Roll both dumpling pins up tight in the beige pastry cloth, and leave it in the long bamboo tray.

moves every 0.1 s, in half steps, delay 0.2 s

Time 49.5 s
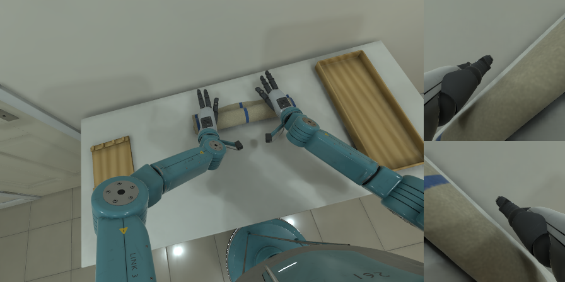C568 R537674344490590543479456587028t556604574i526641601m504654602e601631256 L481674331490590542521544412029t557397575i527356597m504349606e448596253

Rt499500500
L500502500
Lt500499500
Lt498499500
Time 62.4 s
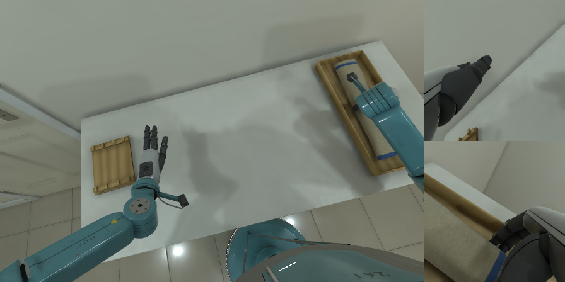C568 R609663339500597526597493525052t514509624i522577625m504575625e619629256 L446651292492594533522534409028t555396574i527356597m504349605e411574211

R496502499
hold
hold
hold
R500500498t502520498i499487498m500494499
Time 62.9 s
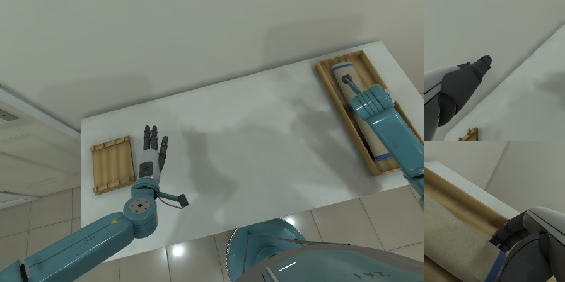C568 R609664339500597526597493525052t514509624i522577625m504575625e618629256 L446651292492594533522534409028t555396574i527356597m504349605e411574211

Rt501511500i499497500m500501500
R500500500t501501500i500507500m500509500
Rt501497500i500510500m500511500
Rt501496500i500509500m500510500
Rt500496500i500505500m500505500
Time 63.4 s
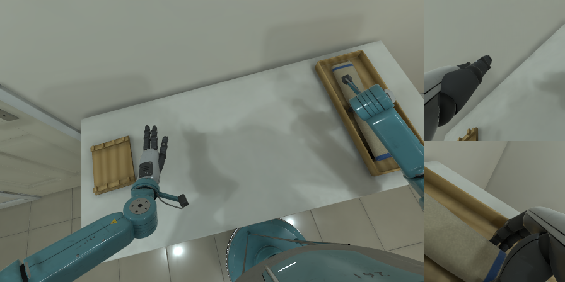C568 R608664339500597526597493524062t515508624i521585626m504585625e618629256 L445651292492594533522534409028t555396574i527356597m504349605e411574211

Rt500499500i500501500m500501500
hold
R500494500t500497500i500502500m500502500
R500484500t500497500e507496507
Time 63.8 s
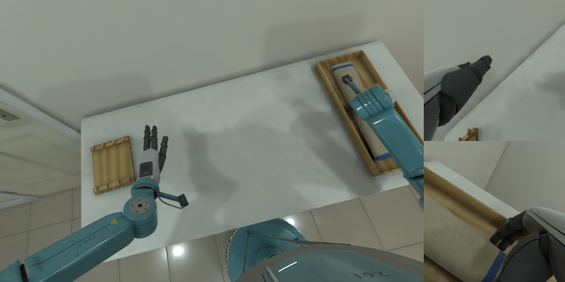C568 R608664339500597526597493524067t515506624i521588626m504588625e618629256 L446651292492594533522534409028t555396574i527356597m504349605e411574211

R500468498
R502450498502500502500
R504440489507500503500t500495500i500506500m500506500
R506440475513500504500t500489500i500511500m500511500
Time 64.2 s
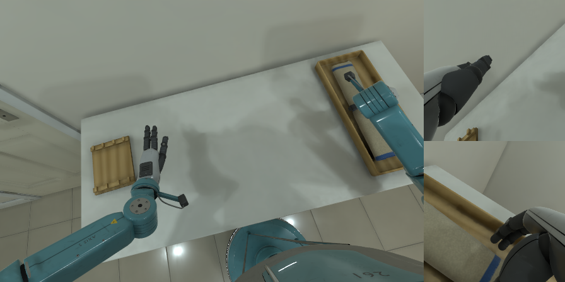C568 R609657339500596526597494524071t515504624i521590626m504590625e619628257 L446651292492594533522534409028t555396574i527356597m504349605e411574211

R509442460521500504500t500485499i500514499m500515500
R513444451525498506500e544508449
R512454453523498506500i500504499e540504452
R508468466517498505500t500499500
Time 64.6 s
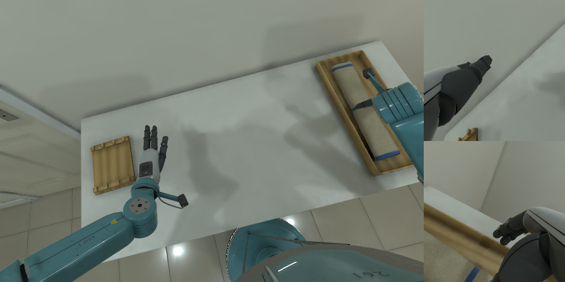C568 R610644331496592540597494524096t515489623i521605625m504605626e626629250 L445651292492594533522534409028t555396574i527356597m504349605e411574211

R505480481511500502500
L498500500
hold
R500500500
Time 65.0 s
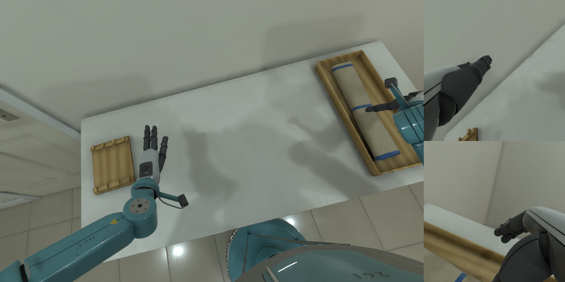C568 R611639327494587548597494524096t515488623i521606624m504606626e630630244 L445651292492594533522534409029t555396574i527356597m504348605e411574211

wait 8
Lm500497497
hold
Lm500498497
hold
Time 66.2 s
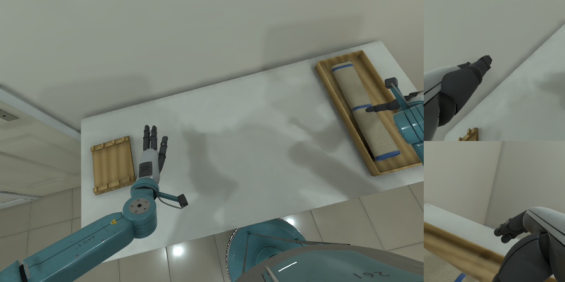C568 R611639326494588548597494524096t515488623i521606624m504606626e630630245 L445650292492594533522534409029t555396574i527356597m504347603e411574211

Lm500501500
hold
hold
hold
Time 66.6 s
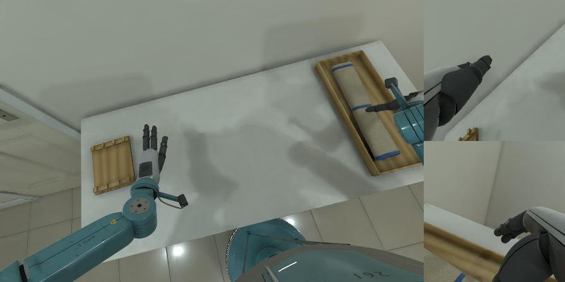C568 R611639326494588548597494524096t515488623i521606624m504606626e630630245 L445650292492594533522534409030t555396574i527356597m504346602e411574211

done
